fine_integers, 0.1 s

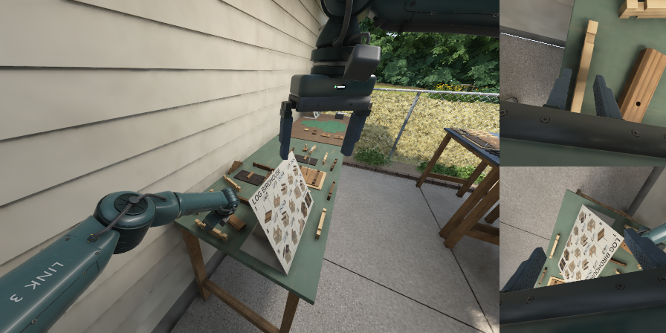R 383 -165 476, 0 0 -100, 0 100 0, 110. L 614 93 52, 30 40 -86, 80 -60 0, 32. Base. Head -7 30. Camera 119 -11 601, 86 -10 -50, -12 -99 0
38254,-16478,47605,-2,-31410,4,11000,61387,9280,5217,-25233,-12705,-6783,3209,0,0,0,-1188,5178

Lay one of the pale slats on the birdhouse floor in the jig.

38247,-16470,47593,-2,-31414,8,11000,61371,9291,2998,-25235,-12699,-6817,3209,0,1,0,-1188,5178
